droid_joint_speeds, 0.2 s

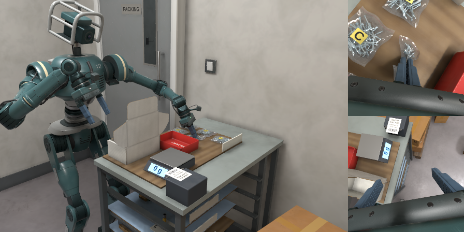R joints 69 44 -40 109 -109 101 23, 511 -198 293, 45 23 -86, 47 -88 1, 110. L joints 24 61 -34 103 -139 72 54, 496 410 27, 44 18 -88, 39 -92 1, 3. Torso joints 423. Base. Camera 1453 -785 664, -65 69 -32, 73 69 2

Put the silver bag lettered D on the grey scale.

[0.00, 0.00, 0.00, 0.00, 0.00, 0.00, 0.00, 0.00, 0.00, 0.00, 0.00, 0.00, 0.00, 0.00, 0.00, 1.00, 0.000, 0.000, 0.000, 0.00]
